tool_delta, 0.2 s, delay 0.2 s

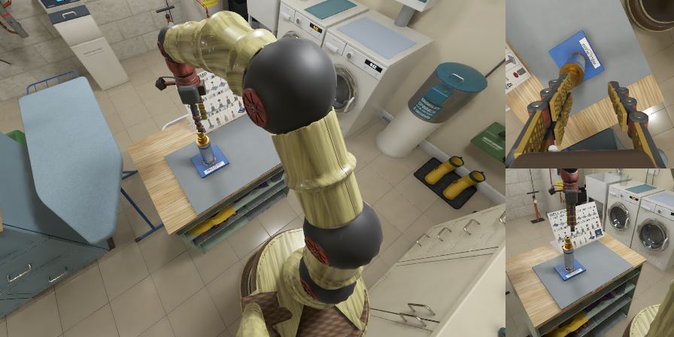R -192 569 523, 0 100 -1, 12 -1 -99, 49. Camera 1733, 0 87 49, 100 0 0

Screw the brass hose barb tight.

done
